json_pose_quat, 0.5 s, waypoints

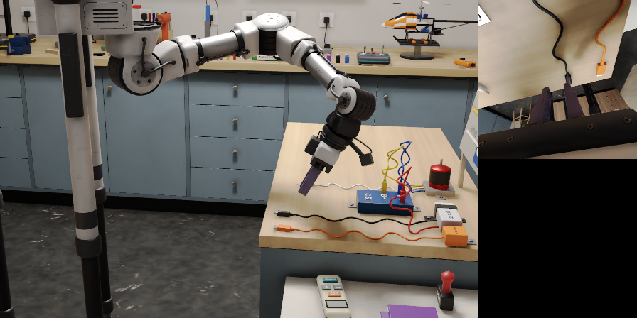R 607 -195 69, -42 18 -89, -36 -93 -2, 23. Camera 235 -1492 582, 16 94 -32, 99 -17 1
{"arm": {"position": [0.607, -0.195, 0.069], "rotation": [0.051, -0.956, 0.179, 0.227], "gripper": 0.023}}

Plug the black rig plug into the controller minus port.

{"arm": {"position": [0.582, -0.209, 0.036], "rotation": [0.077, -0.906, 0.181, 0.374]}}
